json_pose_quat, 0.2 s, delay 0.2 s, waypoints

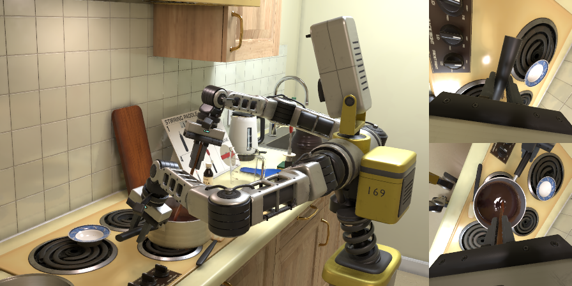R 445 168 237, 13 25 -96, 68 68 27, 9. L 465 402 93, 41 4 -91, 91 2 42, 23. Base. Camera -375 1341 673, 52 -81 -25, -83 -55 4
{"right": {"position": [0.445, 0.168, 0.237], "rotation": [0.010, 0.374, 0.916, 0.142], "gripper": 0.009}, "left": {"position": [0.465, 0.402, 0.093], "rotation": [0.137, 0.682, 0.700, 0.163], "gripper": 0.023}, "base": [0.000, 0.000, 0.000]}

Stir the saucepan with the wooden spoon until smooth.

{"right": {"position": [0.444, 0.167, 0.236], "rotation": [0.005, 0.376, 0.916, 0.139], "gripper": 0.000}, "left": {"rotation": [0.141, 0.674, 0.707, 0.162], "gripper": 0.017}}
